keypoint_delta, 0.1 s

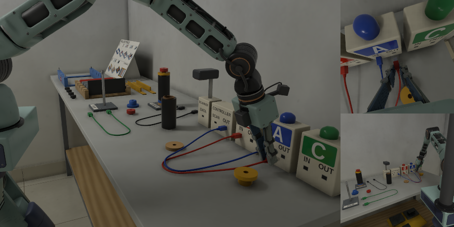R 263 339 736, 36 92 18, 44 0 -90, 16. Base. Camera 1244, 0 29 96, 100 0 0

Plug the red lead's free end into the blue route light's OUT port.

R502500501508501486494501515
